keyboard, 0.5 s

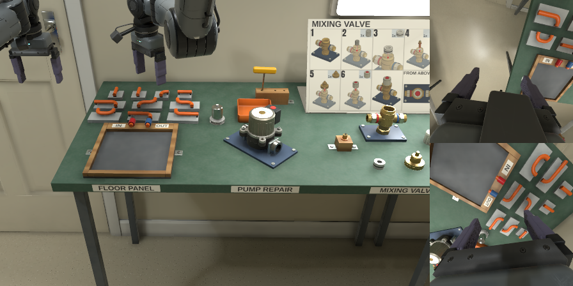R -188 532 1134, 0 100 0, -67 0 74, 94. L -487 515 1078, 0 100 0, 100 0 -1, 94. Base. Camera 701, 0 56 83, 100 0 0

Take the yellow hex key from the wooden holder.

B 58 -139 0.1
